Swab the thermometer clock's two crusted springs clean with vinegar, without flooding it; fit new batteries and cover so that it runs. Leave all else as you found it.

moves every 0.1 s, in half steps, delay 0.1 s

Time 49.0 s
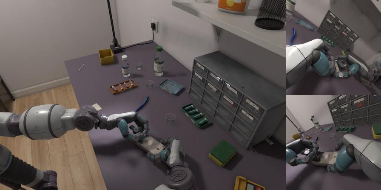C541 R507673365442562553567500574037t523519653i522596655m509556578e434628246 L495663372570537439434500425000t525451633i529435635m509444579e324645381

L501494498
L501498498
L500506500
L500504500
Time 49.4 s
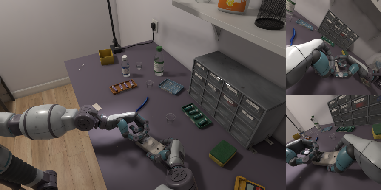C541 R507673365442562553567500574037t522519653i522596655m509556578e434628246 L495662371570537439434500425000t525451633i529435635m509444579e325645380

L501496498
L501498498
L500504500
L497502501t501496498i500506496
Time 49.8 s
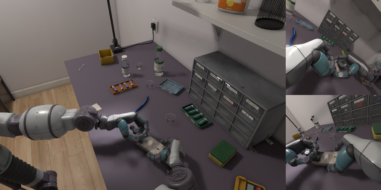C541 R507673365442562553567500574037t522519653i522596655m509556578e434628246 L495663371570537439434500425000t525451633i529435635m509444579e325645380

L497494501
L497498501
L499504502
L500502500
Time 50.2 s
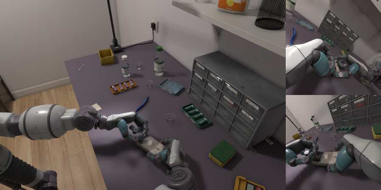C541 R507673365442562553567500574037t522519653i522596655m509556578e434628246 L494662371570537439434500425000t524451633i528435635m509444579e324645380

L501496498e503500507
L501500498t501498499i501503497m500500501e500500507
L500504500t501497499i501504497m500500503e501500506
L500502500
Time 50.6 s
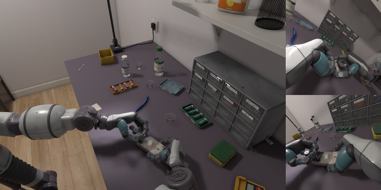C541 R507673365442562553567500574037t522519653i522596655m509556578e434628246 L495662371570537439434500425000t524451633i528435635m509444579e324645381

L501496498
L501500498
L500504500m500501501
L499502502
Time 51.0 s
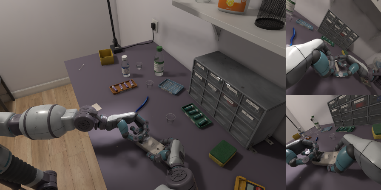C541 R507673365442562553567500574037t522519653i522596655m509556578e434628246 L495663371570537439434500425000t524451633i528435635m509444581e324645381

L497494501
L497498501t501496499i501505497m500499499
L499504502
L504504505t501497499i501504497
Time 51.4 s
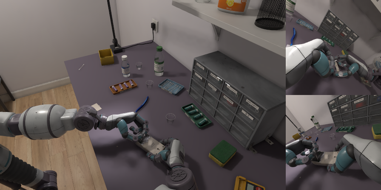C541 R507673365442562553567500574037t522519653i522596655m509556578e434628246 L494662371570537439434500425000t525451633i528435635m509445582e324645381

L510494507
L513480509t501498499m500501502
L515468510
L509476523
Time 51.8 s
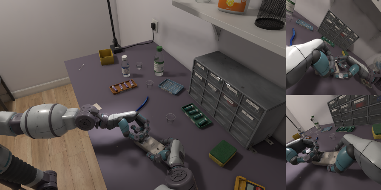C541 R507673365442562553567500574037t522519653i522596655m509556578e434628246 L496660373570537439434500425000t525451633i528435635m509445582e327645382

L502492537
L497514534
L497526522
L501524513
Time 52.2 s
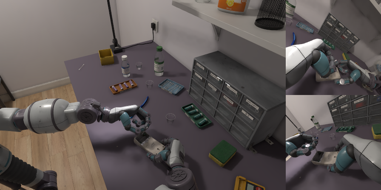C541 R507673365442562553567500574037t522519653i522596655m509556578e434628246 L497660379570537439434499425000t525451633i528435635m509445583e327646388

L507512512
L507500507
L503494502
L500498500
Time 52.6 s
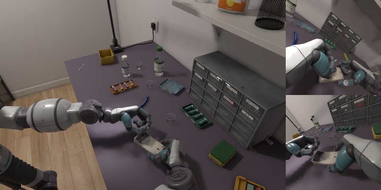C541 R507673365442562553567500574037t522519653i522596655m509556578e434628246 L498662380570537439434500425000t525451633i528435635m509445583e328646390

L500504500
L500502500
L501496498t500496499i501505497m500500498
L501500498
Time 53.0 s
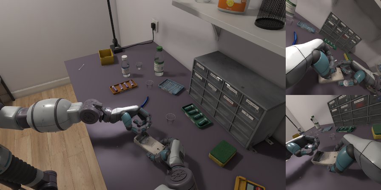C541 R507673365442562553567500574037t522519653i522596655m509556578e434628246 L498661380570537439434500425000t525451633i528435635m509445583e328646390

L502506501i501506496m500499497
L499502502
L499496502
L499498502
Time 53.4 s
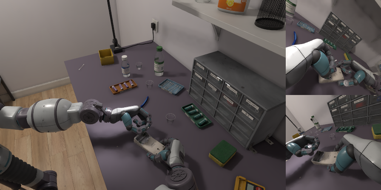C541 R507673365442562553567500574037t522519653i522596655m509556578e434628246 L498662380570537439434500425000t525450633i528435635m509444580e328646390

L501504503t500498499i501504497
L502502501m500501501
L501496498m500501502
L500500500
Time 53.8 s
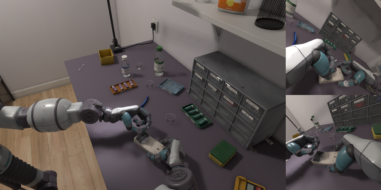C541 R507673365442562553567500574037t522519653i522596655m509556578e434628246 L498661381570537439434500425000t525451633i528435635m509445580e328646390

L500506500
L502502501t500496499i501506497m500499499
L503496499
L503498499
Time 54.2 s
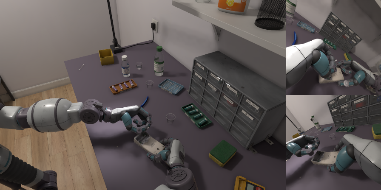C541 R507673365442562553567500574037t522519653i522596655m509556578e434628246 L498662381570537439434500425000t525451633i529435635m509445581e328646390

L500506500t500496498i501506496m500500498
L499502502
L499496502
L499498502
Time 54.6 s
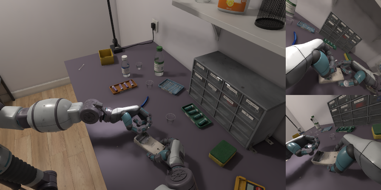C541 R507673365442562553567500574037t522519653i522596655m509556578e434628246 L498661381570537439434500425000t525451633i529435636m509444579e328646390

L499504502
L500502500
L503496499
L504494498
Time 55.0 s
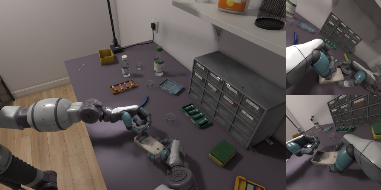C541 R507673365442562553567500574037t522519653i522596655m509556578e434628246 L498662381570537439434500425000t525451633i529436635m509445579e328646390

hold
hold
hold
hold
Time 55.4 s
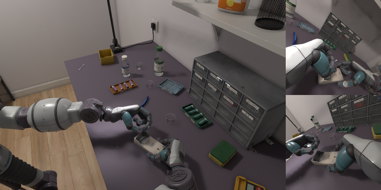C541 R507673365442562553567500574037t522519653i522596655m509556578e434628246 L498661381570537439434500425000t525451633i529435635m509445579e328646390

hold
L499506502
L499510502
L500504500
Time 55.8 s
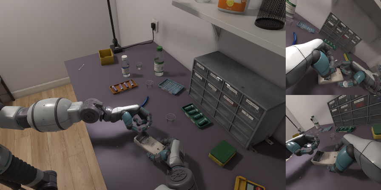C541 R507673365442562553567500574037t522519653i522596655m509556578e434628246 L498661381570537439434500425000t525451633i529435635m509445579e328646390

L503496499
L503500499
L502506501
L499502502
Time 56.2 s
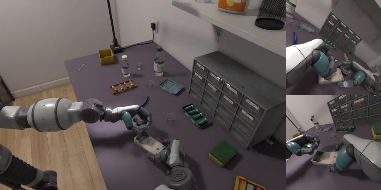C541 R507673365442562553567500574037t522519653i522596655m509556578e434628246 L499661381570537439434500425000t525451633i529435635m509445579e328646390

L499496502
L499500502
L499506502
L496504495
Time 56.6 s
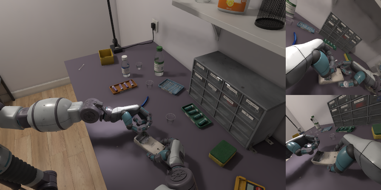C541 R507673365442562553567500574037t523519653i522596655m509556578e434628246 L498661381570537439434500425000t525451633i529436635m509445579e328646390

L492496490
L493482486
L494468487
L484464492
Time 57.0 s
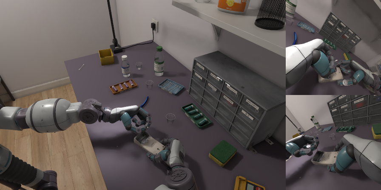C541 R507673365442562553567500574037t522519653i522596655m509556578e434628246 L497659379570537439434500425000t525451633i529436635m509445579e327646387

L469468499
L467478503
L476486504
L489494502
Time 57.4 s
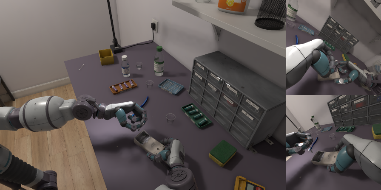C541 R507673365442562553567500574037t522519653i522596655m509556578e434628246 L492653379570537439434500424000t525451633i529436635m509445579e321644386

Le496500514
hold
hold
hold
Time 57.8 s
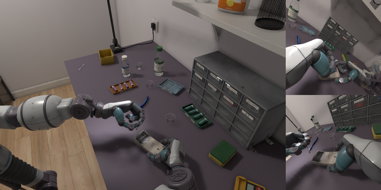C541 R507673365442562553567500574037t522519653i522596655m509556578e434628246 L491653379570537439434500425000t525451633i529436635m509445579e321644388

hold
hold
L512508493
L522514488
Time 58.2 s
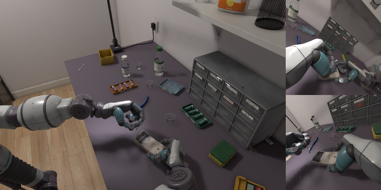C541 R507673365442562553567500574037t522519653i522596655m509556578e434628246 L491653379570537439434500425000t525451633i529436635m509445579e322645388

L531524485
L532532488
L520536494
L507532504
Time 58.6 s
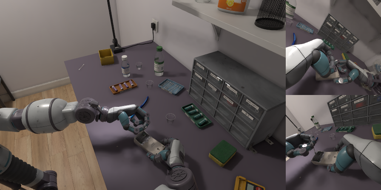C541 R507673365442562553567500574037t522519653i522596655m509556578e434628246 L497659376570537439434500425000t525451633i529436635m509445579e327646386

L501522513
L504512512
L506498506
L504494501502500501500
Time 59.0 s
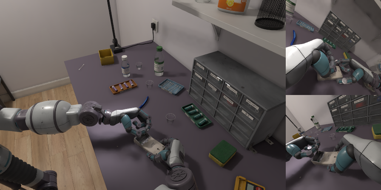C541 R507673365442562553567500574037t522519653i522596655m509556578e434628246 L498662378570537439434500425000t525451633i529436635m509445579e328646388

L502498501
L499506502
L500502500
L501496498
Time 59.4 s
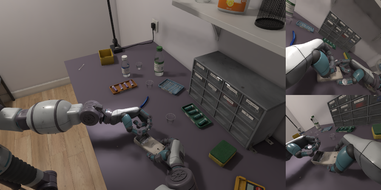C541 R507673365442562553567500574037t522519653i522596655m509556578e434628246 L498662378570538439434500425000t525451633i529436635m509445579e328646388

L501498498
L499506502
L499502502
L499494502
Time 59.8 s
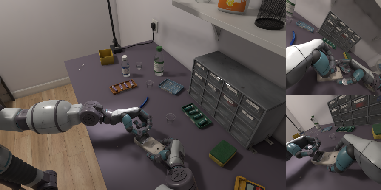C541 R507673365442562553567500574037t522519653i522596655m509556578e434628246 L498662378570538439434500425000t525451633i529436635m509445579e328646388

L499496502
L499504502
L500502500
L503496499
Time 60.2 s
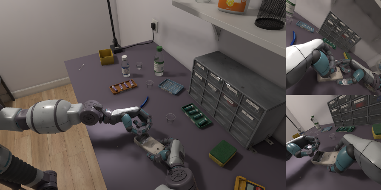C541 R507673365442562553567500574037t522519653i522596655m509556578e434628246 L498662379570538439434500425000t525451633i529436635m509445579e328646388

L503498499
L500506500
L500502500
L503496499
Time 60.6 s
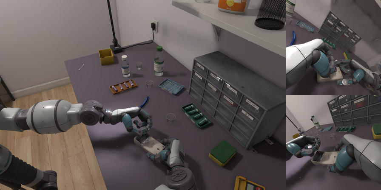C541 R507673365442562553567500574037t522519653i522596655m509556578e434628246 L498662379570538439434500425000t525451633i529436635m509445579e328646388

L503498499
L500506500
L499502502
L499494502
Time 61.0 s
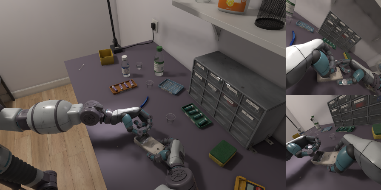C541 R507673365442562553567500574037t522519653i522596655m509556578e434628246 L499662378570538439434500425000t525451633i529436635m509445579e328646388

L499496502
L499504502
L500502500
L503496499
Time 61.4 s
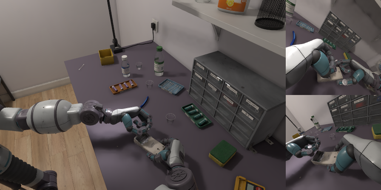C541 R507673365442562553567500574037t522519653i522596655m509556578e434628246 L499662379570538439434500425000t525451633i529436635m509445579e328646388

L503500499
L500506500
L500502500
L501494498
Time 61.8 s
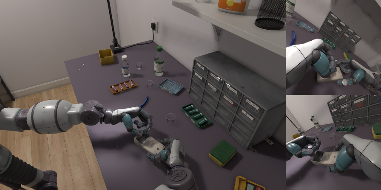C541 R507673365442562553567500574037t522519653i522596655m509556578e434628246 L499662379570538439434500425000t525451633i529436635m509445579e328646388

L502498501
L499506502
L499502502
L500494500
